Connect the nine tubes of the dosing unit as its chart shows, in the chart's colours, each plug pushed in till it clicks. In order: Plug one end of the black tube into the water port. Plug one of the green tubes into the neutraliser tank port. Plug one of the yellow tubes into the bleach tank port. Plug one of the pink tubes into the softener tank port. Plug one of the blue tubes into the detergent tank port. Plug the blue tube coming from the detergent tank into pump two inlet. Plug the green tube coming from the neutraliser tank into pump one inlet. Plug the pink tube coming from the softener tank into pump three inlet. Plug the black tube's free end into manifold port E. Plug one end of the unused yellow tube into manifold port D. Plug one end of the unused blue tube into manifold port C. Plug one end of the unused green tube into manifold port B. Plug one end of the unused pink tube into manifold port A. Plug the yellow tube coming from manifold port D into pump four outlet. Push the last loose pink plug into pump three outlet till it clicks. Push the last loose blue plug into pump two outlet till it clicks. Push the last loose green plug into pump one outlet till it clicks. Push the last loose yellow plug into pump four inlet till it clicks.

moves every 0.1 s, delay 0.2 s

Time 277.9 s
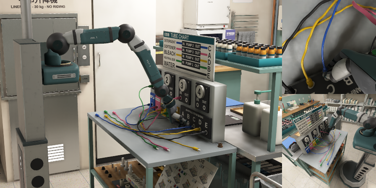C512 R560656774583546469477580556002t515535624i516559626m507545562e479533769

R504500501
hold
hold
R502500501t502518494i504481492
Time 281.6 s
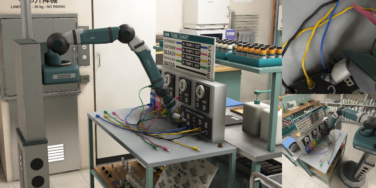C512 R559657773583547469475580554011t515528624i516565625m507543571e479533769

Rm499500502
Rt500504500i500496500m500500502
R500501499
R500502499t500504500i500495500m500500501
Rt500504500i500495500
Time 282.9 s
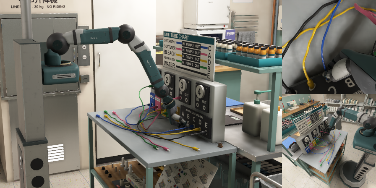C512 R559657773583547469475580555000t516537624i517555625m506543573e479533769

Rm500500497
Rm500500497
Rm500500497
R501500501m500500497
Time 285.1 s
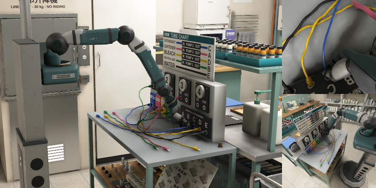C512 R561657773582548469474580554000t518538624i517555626m506545563e479534769

hold
hold
Rt503534483
R498500501t502525489i505475487m500500502
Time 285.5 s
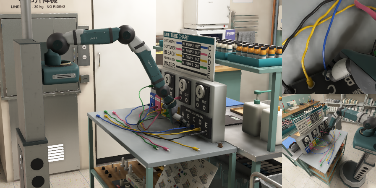C512 R561657773583547469475580554000t517538624i516555626m506545563e479534769

R494495505500499500500t499506497i501494496m500500504
R488490508t498493500i499508499m500498508
R480485506500499500500t499491500i499511500m500499509
R475481501
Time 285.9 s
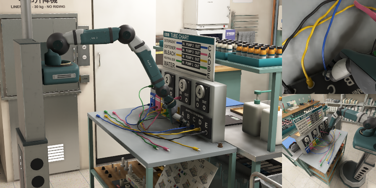C512 R559655775583547470474580554000t516538623i517553624m506544567e478531770

R470480490503505499500i499506501m500500502
R465480481506512499500i500501500m500500501
R467486475511520497500m500500501
R474493474515526496500
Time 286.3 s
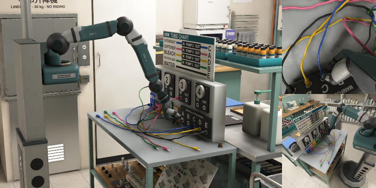C512 R548648772582547468478579558011t515529624i515565625m506543573e475518769

R479498474518530495500
R481499474519530495500t500501500
R481499473520530494500
R480499474520530494500
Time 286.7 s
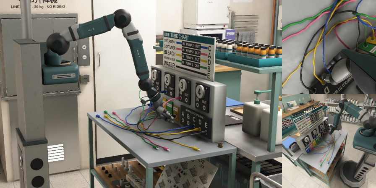C512 R536646760567554448512561578011t515528624i516565625m506544574e474513763

R480499474520529493500
R481499473520529493500
R481499473521529493500
R481499473520528492500
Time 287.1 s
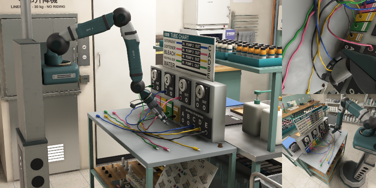C512 R528645750550563441546538580010t515529624i516565625m506544574e474512756

R480505472519526492500
R480512471517524493500
R481520473512519494500
R482524477507513496500
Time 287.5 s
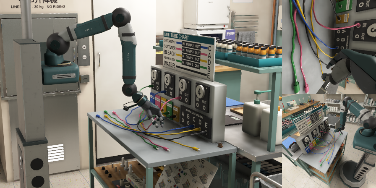C512 R519647739535576445578510562010t515529624i516565625m506544574e475515747

R487523483503508498500
R492517489501504499500
R496509494500502500500
hold
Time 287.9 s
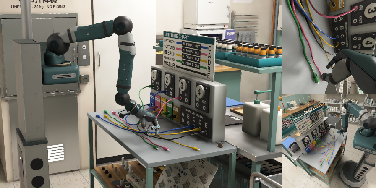C512 R513657731529580447588500548010t515529624i516565625m506544574e477524741

hold
R500500500
R500501499
R502507496500501500500
R504513492501502500500
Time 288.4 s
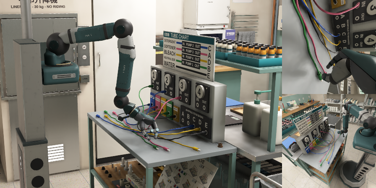C512 R512658730529580447588500547010t515529624i516565625m506544574e477525741

R505516489501503501500
R506516488501503501500
R505513491
R503509494500501500500
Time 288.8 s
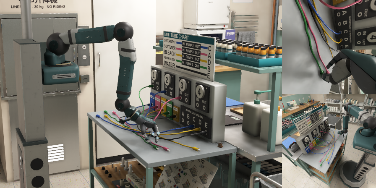C512 R514664726526581447590500544010t515529624i516565625m506544574e478531738

R502507496500501500500
R501506496
hold
Rt501506499i501494499m500500498
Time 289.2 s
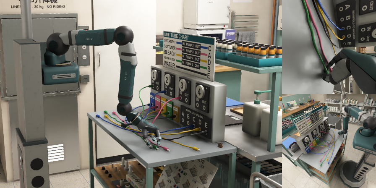C512 R515666724525581446590500543010t515529624i515564625m506544574e478534737

Rt502512497i502488497m500500497
R500504499t502516495i502485495m500500497
R499504499t501510497i502488496m500500497
Rt501501500i501496499m500500497
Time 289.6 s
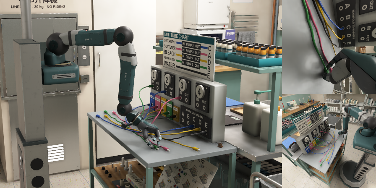C512 R516667724526580446590500543003t515535623i516561624m506544572e478534737

Rt500498501i500499500m500500497
Rt501507498i501491497m500500497
Rt502517494i503481493m500500497
Rt503523491i504476490m500500497
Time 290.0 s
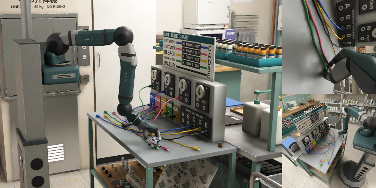C512 R516667724526580446590500543004t515534623i516562624m507544568e478534737

Rm500500497
R497504500t503522491i502477490
R495507501m500501498
R496506501500500502500i494483492
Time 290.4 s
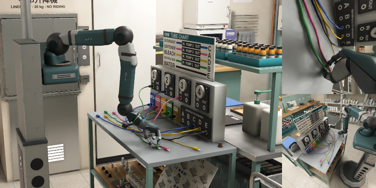C512 R517665723526580446591499542000t511536623i526556623m507544565e478533736

R497504499
R499502498
R500498499t509520493m500500499
R500495501t505513496i502487495
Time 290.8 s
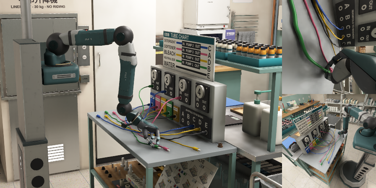C512 R515667723525581446591500542002t509535623i516558624m507545563e478533736

R500495500t503508497i502492497
R500497500t502509497
Rt501509497
hold
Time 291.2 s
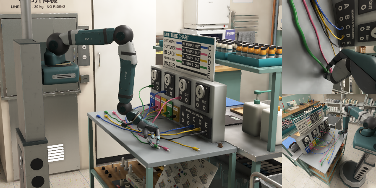C512 R515665723525581446591500542003t511533623i517558624m507545562e477532736

hold
R501490498t500509498i500491497
R502480497
R503469499498498501500
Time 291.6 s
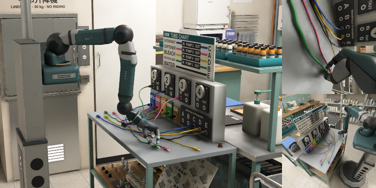C512 R515665723525581446591500543003t510534623i517559624m507545562e477530736

R504462502495495503500
R507461511491488505500t501511497i502488496
R509465521487481507500
R510473531483475509500t501510497i502490497
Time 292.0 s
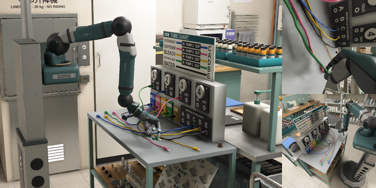C512 R517651724526579444588505547003t509534623i516559624m507545562e474516739

R510480536481472509500t502511497i502489496
R510485538481470509500
R510486538481470508500t502514496i502486495
R510486539481469507500t502517494i502483493
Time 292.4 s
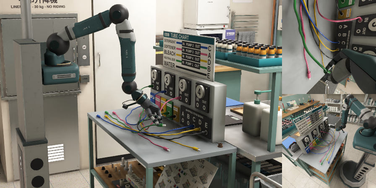C512 R521640736540567438564529571002t508534623i517558624m507545562e471506750

R510486539481469507500t503519493i503481491
R510487539481469506500t504521492i504478490
R511489538482470505500t505523491i503476488
R514498538485473504500i501479490
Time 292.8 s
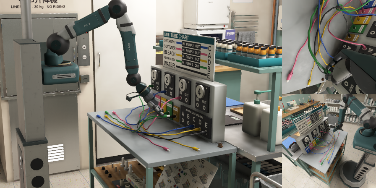C512 R526634752561555443525555580000t505536622i519556624m507545562e468500760

R518508537489477503500t510521492i504479489
R519520533493484502500t511518494i501484492
R519528529497491501500t517514497i500490495
R518533525500495501500t509506499i500499501
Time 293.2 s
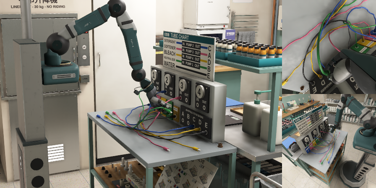C512 R533634768577549458494571570000t505548618i519542618m507545562e469504768

R518532523t506488508i496516509m500499512
R512520515501498500500t506489507
R504507507500499500500t506490506i497512507
Rt507494504i498507504
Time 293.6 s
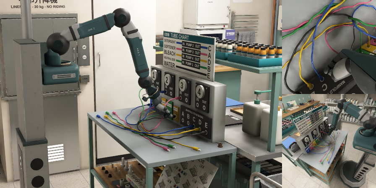C512 R541647778579549463488571569000t509550619i519543620m507543568e474517773

Rt508495504i499505503
Rt507497503i499504502
Rt508495504i499506503
R499500496502503500500t507479503i497520503m499500500
